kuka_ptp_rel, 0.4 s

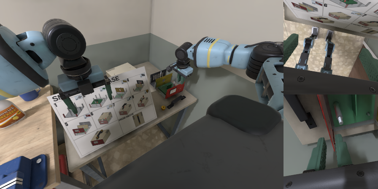R joints 111 65 -112 78 85 -78 -76, 492 -554 112, 0 -20 -98, 100 0 0, 18. L joints 110 7 -81 88 96 -100 82, 431 -31 268, 0 0 -100, 0 -100 0, 110. Torso joints 490. Base. Camera 119 -42 567, 61 -36 -70, -51 -86 0

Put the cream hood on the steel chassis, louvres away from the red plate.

R: PTP_REL {A1 1.30, A2 0.49, A3 0.86, A4 0.54, A5 -0.05, A6 -2.02, A7 -0.30}
